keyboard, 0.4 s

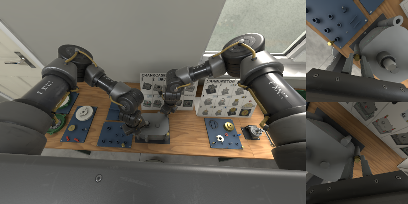R 94 635 337, 0 100 0, 65 0 76, 21. L -94 634 217, 1 100 -1, 87 0 50, 21. Base. Head 3 56. Camera 750, 0 83 56, 100 0 0

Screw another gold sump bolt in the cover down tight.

R> q48 L> q48
